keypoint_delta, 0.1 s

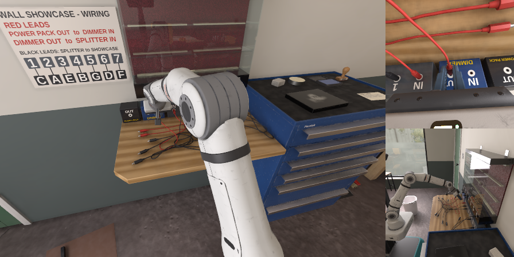R -164 431 705, -14 79 60, -97 0 -23, 11. Base. Camera 480, 0 59 81, 100 0 0

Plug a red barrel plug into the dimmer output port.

R497499509489501498511501503 B500500500
